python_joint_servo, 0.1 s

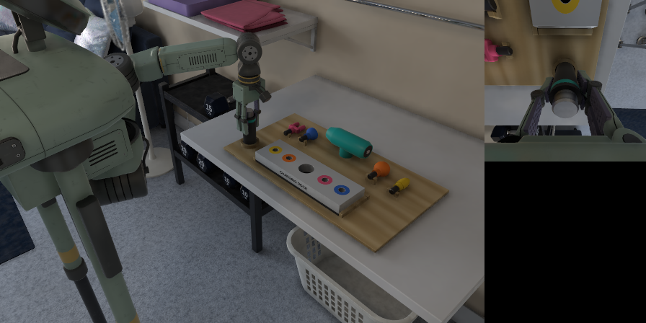R joints -62 102 82 102 79 97 54, 714 96 86, 0 5 -100, -100 10 0, 40. Torso joints 617. Base. Camera -52 -693 738, 55 60 -59, 71 -70 -5
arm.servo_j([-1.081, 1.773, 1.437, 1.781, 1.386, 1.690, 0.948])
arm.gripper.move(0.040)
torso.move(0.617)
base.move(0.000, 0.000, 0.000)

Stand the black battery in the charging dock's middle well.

arm.servo_j([-1.081, 1.787, 1.421, 1.775, 1.371, 1.703, 0.951])
arm.gripper.move(0.031)
